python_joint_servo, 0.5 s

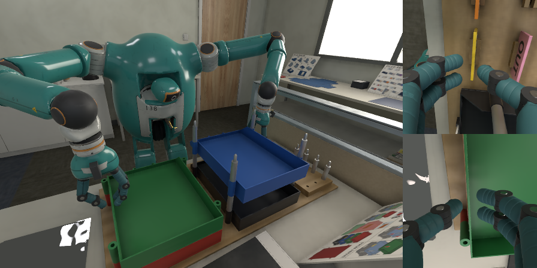R joints 87 57 -70 85 91 -84 -52, 546 -206 150, 0 7 -100, -13 99 7, 15, tips 0 -17 145, 12 15 146, -12 16 147. L joints 69 104 -84 129 -92 60 49, 288 392 80, -9 -3 -100, 99 12 -9, 15, tips 0 17 145, 12 -16 147, -12 -16 147. Torso joints 459. Base. Camera 947 -125 516, -83 32 -46, 35 94 2
right.servo_j([1.527, 0.997, -1.216, 1.478, 1.589, -1.463, -0.904])
right.gripper.move(0.015)
right.move_thumb(0.000, -0.017, 0.145)
right.move_index(0.012, 0.015, 0.146)
right.move_middle(-0.012, 0.016, 0.147)
left.servo_j([1.202, 1.815, -1.467, 2.248, -1.613, 1.041, 0.847])
left.gripper.move(0.015)
left.move_thumb(0.000, 0.017, 0.145)
left.move_index(0.012, -0.016, 0.147)
left.move_middle(-0.012, -0.016, 0.147)
torso.move(0.459)
base.move(0.000, 0.000, 0.000)

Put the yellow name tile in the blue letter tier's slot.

right.servo_j([1.527, 0.996, -1.216, 1.476, 1.590, -1.463, -0.905])
right.gripper.move(0.016)
right.move_index(0.012, 0.016, 0.146)
right.move_middle(-0.012, 0.016, 0.146)
left.servo_j([1.174, 1.780, -1.478, 2.228, -1.661, 1.021, 0.877])
left.gripper.move(0.016)
left.move_thumb(0.000, 0.016, 0.145)
left.move_index(0.012, -0.015, 0.147)
left.move_middle(-0.012, -0.016, 0.146)
